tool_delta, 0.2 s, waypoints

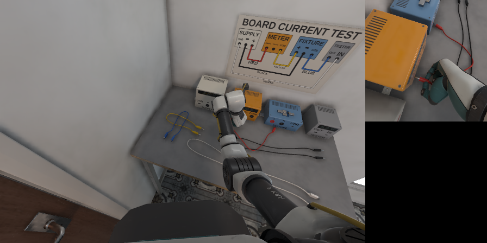R 266 657 542, -24 83 51, 81 46 -37, 0, tips 17 35 106, 19 57 107, 6 45 63, -11 43 56, -22 42 51. Base. Head -3 52. Camera 681, 0 79 62, 100 0 0

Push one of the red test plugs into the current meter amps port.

R505500502500500500501t501507497i501494496m500500500r500500500l501499501 B500500500
